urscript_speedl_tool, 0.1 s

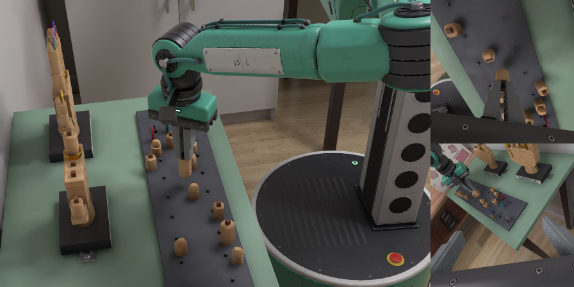R -66 526 1305, -24 55 -80, -80 36 49, 110. L -59 707 874, 0 100 0, -93 0 37, 6. Base. Camera 787, 0 62 79, 100 0 0

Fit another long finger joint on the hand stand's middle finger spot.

speedl(in_tool([0.000, 0.000, 0.000, 0.00, 0.00, 0.00]), a=5) # right
rq_move(0) # right
speedl(in_tool([0.072, 0.032, -0.202, -0.02, -0.01, -0.41]), a=5) # left
rq_move(255) # left
set_base([0.000, 0.000, 0.00])
